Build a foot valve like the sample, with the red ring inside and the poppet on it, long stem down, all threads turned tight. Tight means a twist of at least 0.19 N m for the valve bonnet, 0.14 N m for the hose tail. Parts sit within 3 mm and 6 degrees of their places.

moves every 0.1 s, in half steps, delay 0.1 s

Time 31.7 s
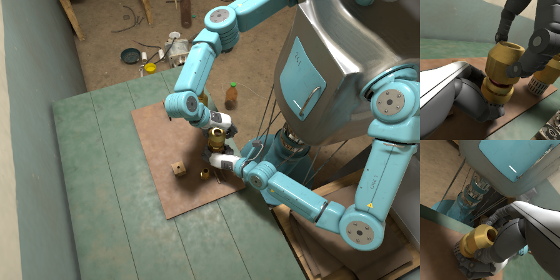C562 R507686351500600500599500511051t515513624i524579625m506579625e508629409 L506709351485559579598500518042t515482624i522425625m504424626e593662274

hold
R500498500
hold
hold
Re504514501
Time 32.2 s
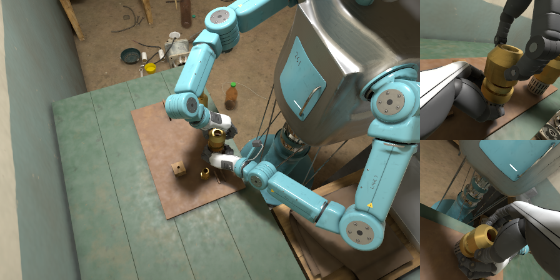C562 R507687351500600500599500510051t515513624i524579625m506579625e508629409 L507709351485559579598500518042t515482624i522425625m504424626e593662275

Re511528499
Re513532498
Re514530496
Re516530495
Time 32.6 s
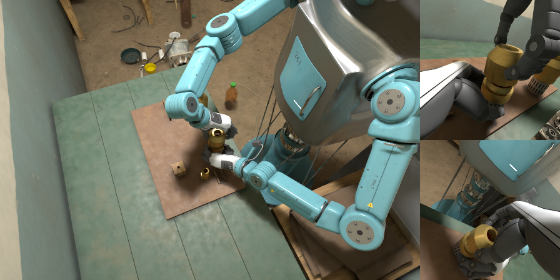C562 R507687351500600500599500510051t515513624i524579625m506579625e510634408 L507709351485559579598500518042t516482624i522425625m504424626e593662275

Re519528491
Re520526489
hold
hold
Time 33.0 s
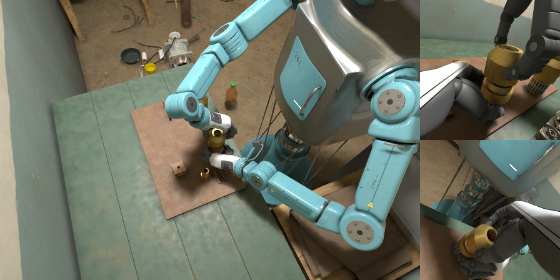C562 R507687351501600500599499510051t515513624i524579625m506579625e514640407 L507709351485559579598500518042t516482624i522425625m504424626e593662275

hold
R500498500
R500500500
R500504500500502500500
R500506500
R499508502e496496505
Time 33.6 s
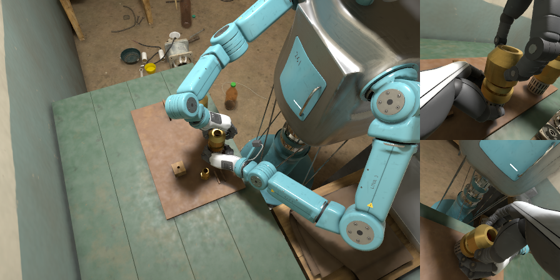C562 R507687351500600500600500510051t515513624i524579625m506579625e514641406 L507709351485559579598500518042t516482624i522425625m504424626e593662275

R500510500e494494505
R500510500e497496501
R500508500498500499500e497498501
R500508500e497496501
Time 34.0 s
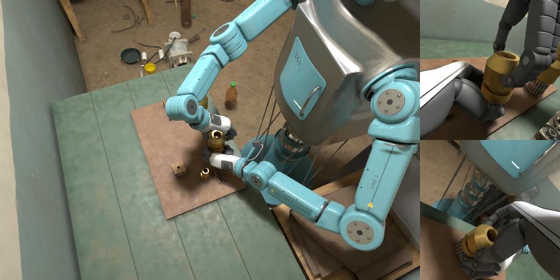C562 R507690351500600500600500509051t515513625i524579625m506579625e514640407 L506709351485559579598500518042t516482624i522425625m504424626e593662275

R500498500500500500500 L500498500
hold
hold
hold
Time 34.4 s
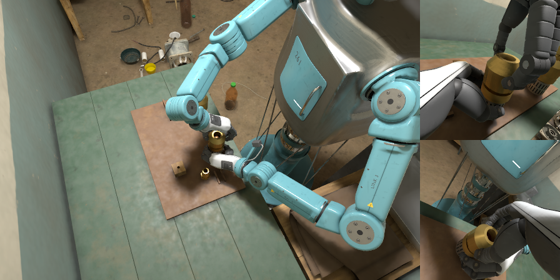C562 R507690351501600499600499510051t515513625i524579625m506579625e513639407 L506709351485559579598500518042t516482624i522425625m504424626e593662274

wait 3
Le495496496
Le487486490
Le481480488
Le479478487
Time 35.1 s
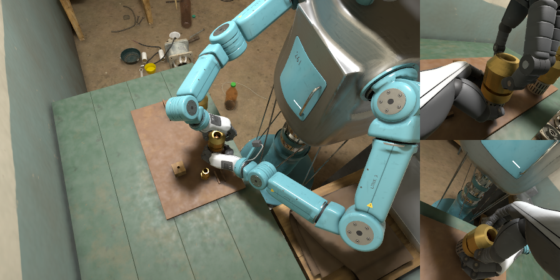C562 R507690351501600500600499510051t515513625i524579625m506579625e513640407 L506709351485559579598500518042t516482624i522425625m504424626e592660274

Le479480487
Le480480490
Le480480490
R500498500500510500500t501519497i498490499m501491498 L502498501500494500500e489488495
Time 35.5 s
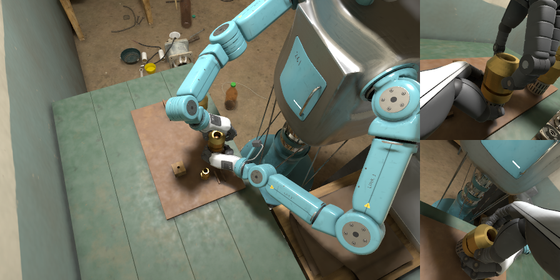C562 R507690351501600500600499510051t515513625i524579625m506579625e513640407 L506709351485559579598500518042t516482624i522425625m504424626e588656271

R498498499499552502500t501520497e473514559 L506498502500472500500e522522511
R498498499500594500500e459522606 L508498502500452500500
R501500504499614497500i498489499m500490498 L511500505500440500500
R501500503499618497500 L510498507502438501500
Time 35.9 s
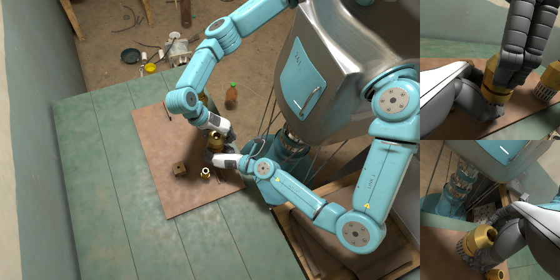C562 R506690351499600500597501476051t515513624i524579625m507579625e509642418 L506709350471559575594501535042t515482624i522425625m504424626e591659273

R500498500498618499500 L509498505502436501500e539568575
R500500500500618500500 L508498507500436500500e528564586
R499500502498618499500e522540570 L508498507500436500500e520562598
R499500502498618499500 L508498509500436500500e515558607
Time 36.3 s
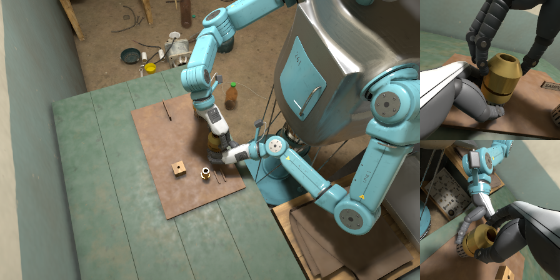C562 R506690351499600500546500411051t515513624i524579626m507579625e508651440 L507709351441559555569500572042t515482624i522425625m504424626e599673288

R500500500498618499500 L506498508500436500500e507550613
R500500500501618498500 L504498508500436500500e497540618
R500500500501618498500 L503498509500438500500
R500500500500620500500 L503498509500438500500
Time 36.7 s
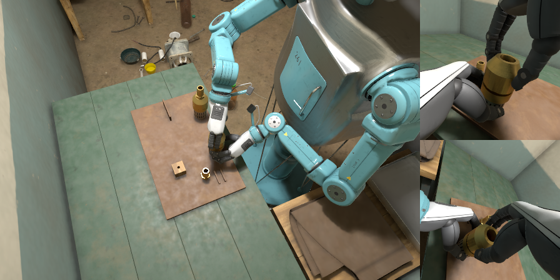C562 R506690351500600500464500407051t515513624i524579626m507579626e515660445 L507709351423559524530500595042t515482624i522425625m504424626e600684310

R500500500500620500500e546532418 L501498509500438500500
R500498500500608500500 L501498509500442500500e456496593
R500498500502566501500 L500498506500464500500
Rt503520497
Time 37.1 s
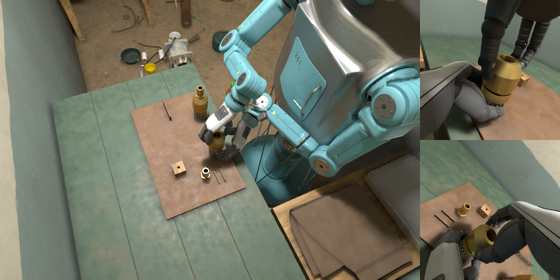C562 R506691352500600499407500464051t515513624i524579626m507579626e524667430 L507709352420559489487500599042t515482624i522425625m504424626e594686333

R502498501502504501500
R502498501
hold
R501500498t502514498i499493499m500493499
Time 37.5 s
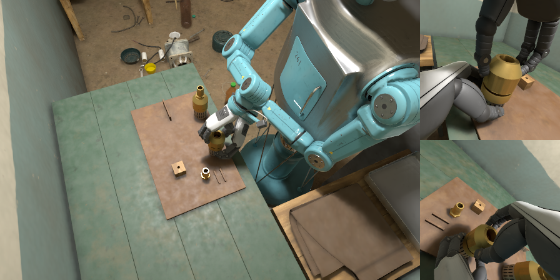C562 R506691352499600500403499474051t515513624i524579626m507579626e526668427 L507709352421559485481500598042t515482624i522425625m504424626e592685335

Rt500504500i500498500m500498500
R500500500500488500500t500499500i500501500m500501500 L502498501500506500500
R500500500500448500500t500499500i500502500m500501500 L501498496498528499500t506462488m500516495
R500502500500406500500t500499500i500502500m500502500 L502498494497550501500
R500502500500386500500t500498500i500503500m500502500e448466586 L500498492499560502500e529496387
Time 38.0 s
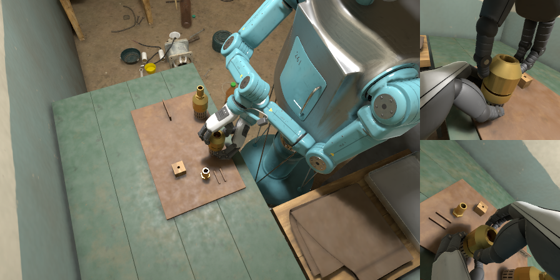C562 R506691351499600500408499460055t516511625i524580626m507580626e524667431 L507709352420559491489500599042t515482624i521425625m504424626e594686331

R500500500500382500500t500497500i500504500m500504500 L500498492500562500500e520484381
R499500502501382498500t500497500 L499498491500562500500e514474381
R499500502501382498500 L499498491500562500500e508464385
R500500500499386497500t499500500e465452499 L497498491500560500500e500456391
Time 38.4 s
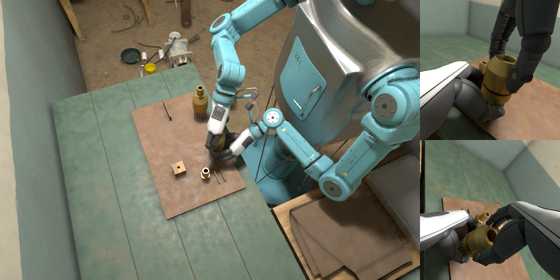C562 R507691351499600501469500405061t516508625i524584626m507584626e513658445 L507709351424559526533501594042t516482625i521426625m504425625e599683308

R498498499498388499500t500501500 L497498491502560501500e492448399
R498498499498386499500t500502500 L494498492502560501500e485442405
R498498499500382500500 L494498492500560500500e478436416
R503500499501382498500 L492498493501562498500e470434428
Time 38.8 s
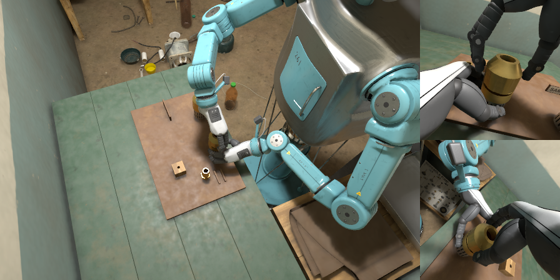C562 R506691352499600500548500412062t515508625i524585626m507584626e507649440 L507709351442559556570501571042t516483625i521426625m504425625e598673286

R504500499500382500500 L492498493501562498500t503461487e461434438
R504500499500382500500e512440382 L491498495502562501500e449434449
R502500501500390500500e517424386 L491498495502558501500e441436461
R497498501500430500500 L494498494500536500500e457456478
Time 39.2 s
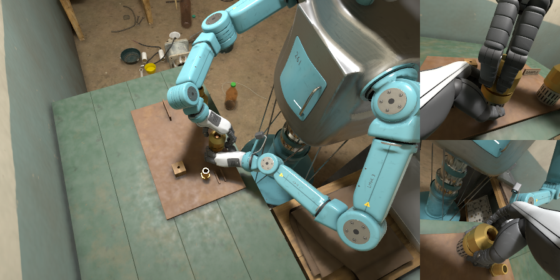C562 R507691351500600500598500479061t515509625i524585626m507585626e507639418 L507709351472559576594501534042t516483625i521426625m504425625e590659273

R496498501499474502500
R499500502
hold
Rt500502500i500498500m500497500
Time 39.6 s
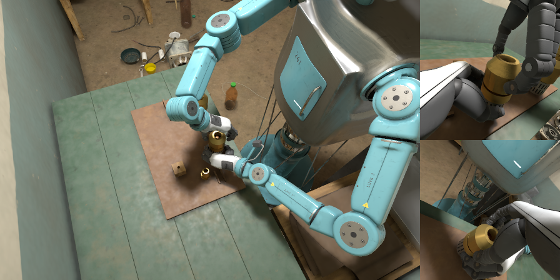C562 R507691351500600499599500510061t515509625i524585626m507585626e509632408 L507709350485559579598501518042t515483624i521426625m504425625e585654270

Rt500508500i500493500m500494500
Rt500510500i500490500
R502500501t500499500i500496500m500494500 L500498500500498500500
R502500501500502500500t500502499i500499499m500497499
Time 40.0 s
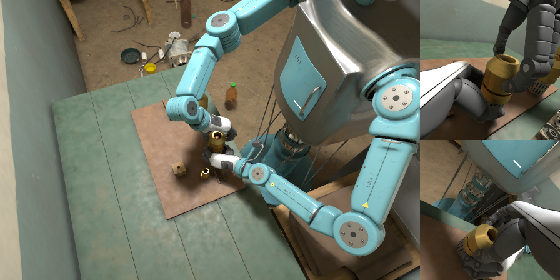C562 R507691351500600500600500510053t515513625i524580626m507581626e509632409 L507709350485559579598501518042t515483624i521426625m504425625e585654270

Rt500511499i499497499m500495498
R500500500500510500500t501520498i499494499m499493498 L502498501500496500500
R500500500500548500500t502520497i499493499m499492498e478510552 L503498503500474500500
R500502500500590500500t502520497i499491499m499490498 L507500504500452500500
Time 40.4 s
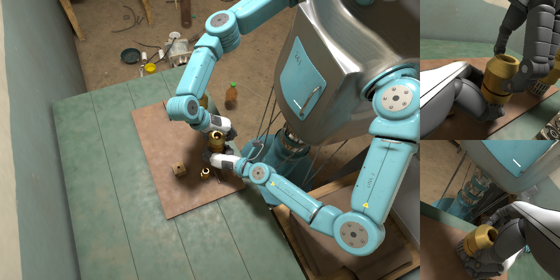C562 R507691351500600500600500507052t515513624i524579625m507580625e509633410 L507708350483559579598501520042t515483624i521426625m504425625e586654270

R500500500500612500500m500489498 L508500507500440500500
R500500500499616497500e475520620 L508498507502438501500e546568560
R500500500499612497500 L506498506502440501500e532564566
R500500500499606497500 L506498506502444501500e525560575
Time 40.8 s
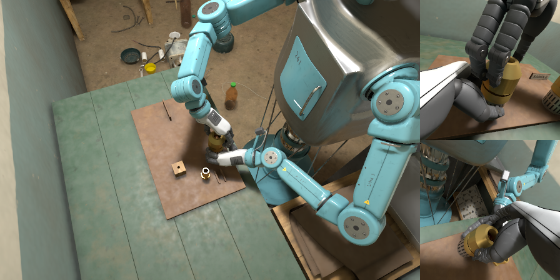C562 R507691351499600500579501439051t516514624i524579625m506580625e502637431 L507708351455559567583500555042t515482624i521426625m504425625e596667279

R500500500498598499500e501506565 L506498506499446502500e519554579
R500500500498594499500 L506498506499450502500
R500500500501592498500 L506498506500450500500
R500500500501596498500e516536509 L505498506500448500500
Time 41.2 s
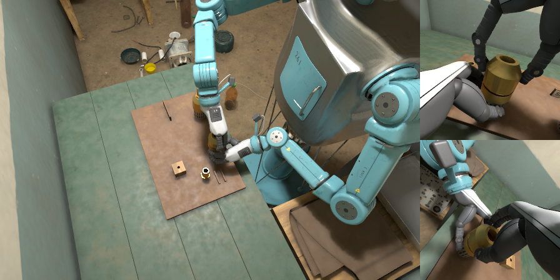C562 R507691351499600500519500402051t516514624i524579625m507580625e501638446 L507708351433559546557500582042t515482624i521426625m504425625e600677294

R498500499500602500500 L504498508500446500500
R498502499500608500500 L502498507499444502500e487528603
R496500499500614500500 L500498506499440502500
R496500499500618500500 L500498508500440500500
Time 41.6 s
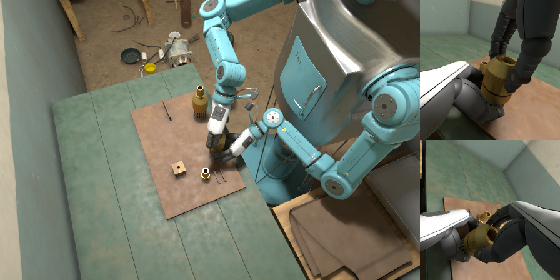C562 R507691351500600500450500414051t515514624i524579625m507580625e505647445 L507709351421559517522500598042t515483624i521426625m504425625e599685315

R498500499499616502500e541540410 L500498508500440500500
R499500502501580503500 L502498507500458500500
R502500501502536501500
R500500500
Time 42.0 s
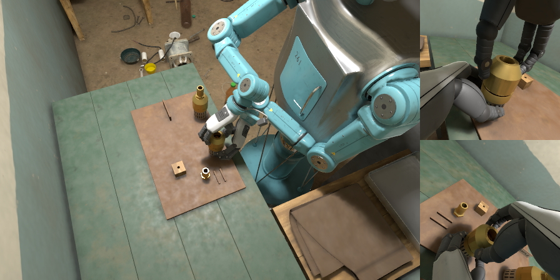C562 R506691351500600499404500471051t515514624i524579625m507579625e513655430 L507708351420559486482500598042t515483624i521426625m504425625e594685336

hold
Rt501517498i499492499m500491498
Rt500507500i500497500m500496500
R500500500500496500500t500499500i500501500m500501500 L500498500500502500500
R500500500500460500500 L501498498500522500500
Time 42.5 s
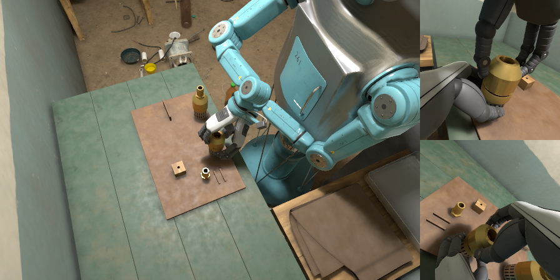C562 R506691351500600500403500475052t516513625i524579625m507580626e513655428 L507709351421559485481500598042t515483624i521426625m504425625e593685336

R500500500500416500500t500499500i500502500m500502500e465470571 L502498494500544500500e524504417
R502500501500390500500t499498500i500502500m500502500 L500498492499558502500
R502500501500382500500t499497500i500503500m500503500 L499498491499562502500
R502500501500386500500i500503500m500503500 L500498492500560500500
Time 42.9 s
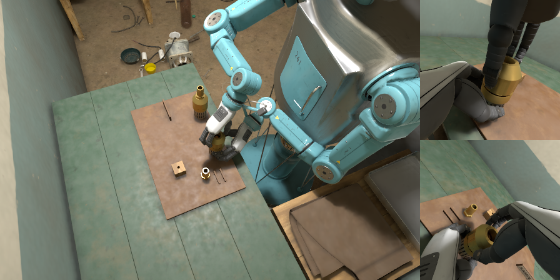C562 R506691351500600500427500432056t516511625i524581625m507582626e508650440 L507709351419559506508500600042t515483624i521426625m504425625e597686322

R500498500498394499500t500499500e468436534 L500498492500554500500
R501498498499402497500 L498498493500550500500
R499498497499410497500 L496498492500548500500e492462412
R498498499498412499500 L496498492500546500500
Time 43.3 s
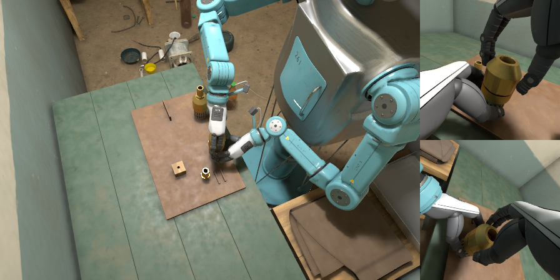C562 R507692352500600501496501400061t515509625i524584625m507584626e501639447 L507709351428559537546500589042t515483624i521426625m504425625e601681301

R500498500498410499500 L496498492500548500500
R501498498498406499500 L495498494500550500500
R503498499500400500500 L495498494500552500500e474446429
R502500501500390500500 L493498496500556500500
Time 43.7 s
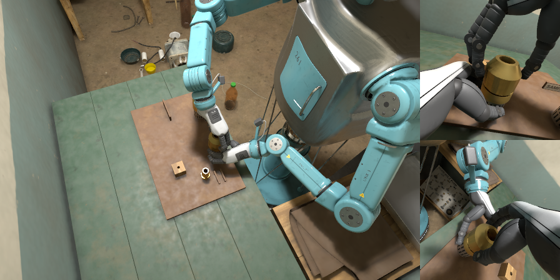C562 R507692351500600500557500418061t515509625i524584625m507585626e501636439 L507709351446559560574500567042t515483624i521426625m504425625e599672285

R502500501500384500500 L493500496500560500500
R503498499500382500500e533468372 L493500496500562500500
R502498501500400500500 L494498494500552500500
R500498500499444502500 L495498494500530500500
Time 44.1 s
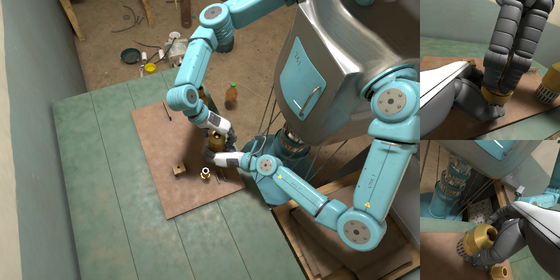C562 R507692351501600500599499485061t515509625i524584625m507585626e506633416 L507709351475559577595500531042t515483624i521426625m504425625e590659273

R499500502501480503500 L497498497
hold
hold
R500502500500502500500t500504500i500495500m500495500
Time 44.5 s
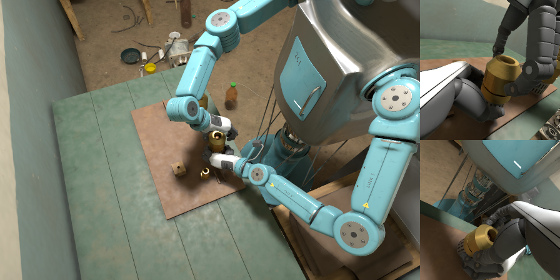C562 R507691352500600500599500511061t515509625i524584625m507585626e509631408 L507708351485559579598500518042t515483624i521426625m504425625e586654270

Rt500510500 L500498500500498500500
R500500500500502500500t500510500i500495500m500495500
Rt500499500i500499500m500494500 L500498500500498500500
R501500498500502500500t500505499i500497500m500496499
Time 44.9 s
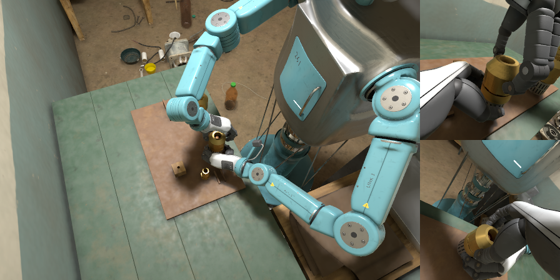C562 R507691352500600500600500510053t515512625i524580625m507581626e509631409 L507708351485559579598500519042t515483624i521426625m504425625e586654270

R500500500500510500500t501513498i499493499m500493498 L500498500502494501500
R500500500499548502500t501520497i499491499m499492497 L503498503502474501500e532530518
R500500500500590500500 L507500504500452500500
R499500502500612500500t502520497i499490499m500490498e462516622 L508500507500442500500
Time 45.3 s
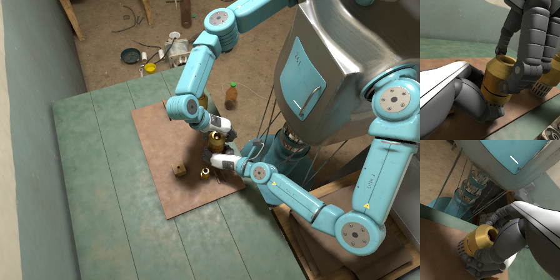C562 R507691351499600500600501496052t515513624i524579625m507579625e507632413 L506708350479559578596500526042t515482624i521426625m504425625e589657271

R500500500498616499500 L508500507500438500500e548570561
R500500500498608499500 L507498504500442500500e536564568
R500500500498600499500 L507498504499446502500e528556572
R500500500498592499500 L506498506499450502500e521550575
